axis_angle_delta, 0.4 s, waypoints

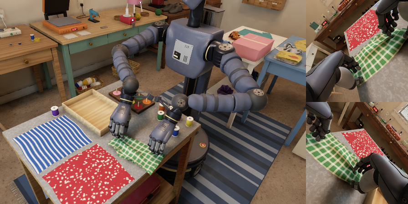R 648 113 820, 4 2 -100, 91 42 4, 30, tips 15 25 124, 21 70 125, 4 70 125, -13 70 122, -28 72 109. L 601 272 819, 4 0 -100, -100 -5 -4, 17, tips 15 -31 125, 21 -63 126, 4 -63 126, -13 -64 122, -28 -65 109. Base. Camera 1101 669 1525, -61 -53 -59, -69 72 7

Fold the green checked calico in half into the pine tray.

right position: 0.4 0.1 0.6; rotation: -0.62 0.79 0.00 1.3; gripper: 4.1; thumb: 0.0 -0.6 0.0; index: 0.0 0.5 0.0; middle: 0.0 0.5 0.0; ring: 0.0 0.5 0.0; little: 0.0 0.6 0.0
left position: 0.8 0.0 0.4; rotation: -0.20 0.98 -0.01 1.3; gripper: 4.2; thumb: 0.0 1.3 0.0; index: 0.0 -1.3 0.0; middle: 0.0 -1.3 0.0; ring: 0.0 -1.2 0.0; little: 0.1 -1.3 0.0
base: 0.0 0.0 0.0
